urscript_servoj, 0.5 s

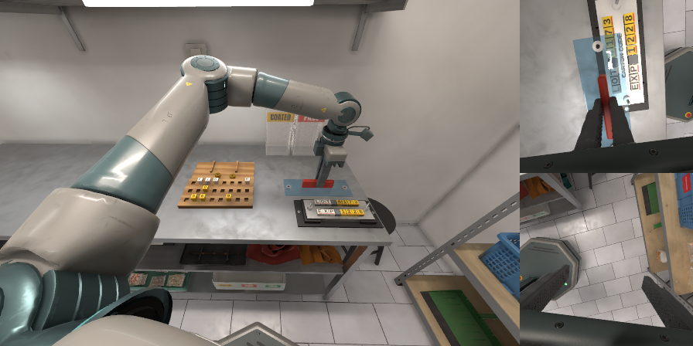R joints 31 106 -12 128 -67 97 -147, 338 -500 237, 0 0 -100, 0 -100 0, 128. L joints 106 16 -106 90 -74 79 4, 621 21 123, 0 1 -100, -92 -39 0, 13. Torso joints 617. Base. Head 24 41. Camera 132 32 550, 69 31 -66, 41 -91 0
servoj([0.5418, 1.8574, -0.2125, 2.2256, -1.1645, 1.6855, -2.5702]) # right
rq_move(0) # right
servoj([1.8556, 0.2711, -1.8547, 1.5691, -1.2968, 1.3758, 0.0653]) # left
rq_move(228) # left
set_torso([0.617])
set_base([0.000, 0.000, 0.0000])
set_head([0.4197, 0.7132])

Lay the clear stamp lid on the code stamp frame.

servoj([0.5382, 1.8568, -0.2065, 2.2282, -1.1631, 1.6859, -2.5660]) # right
servoj([1.8181, 0.0831, -1.8481, 1.4549, -1.2974, 1.3495, 0.1402]) # left
rq_move(255) # left
set_base([0.000, 0.000, 0.0002])
set_head([0.4173, 0.7135])
